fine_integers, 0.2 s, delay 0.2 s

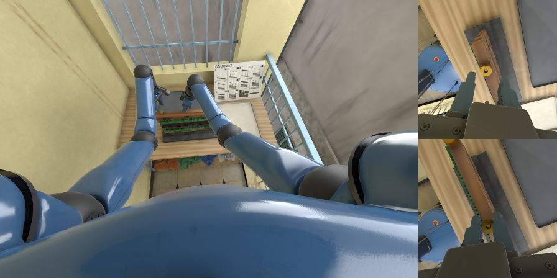R 651 84 307, 10 35 -93, 97 -25 0, 19. L 655 231 337, 0 0 -100, 86 -50 0, 36. Base. Camera 94 -5 988, 44 -4 -90, -10 -100 0
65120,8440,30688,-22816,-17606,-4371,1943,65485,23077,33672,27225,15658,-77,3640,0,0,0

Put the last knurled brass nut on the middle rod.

65064,8358,29611,-22822,-17604,-4393,43,65383,23030,33753,27225,15656,-61,3640,0,0,0
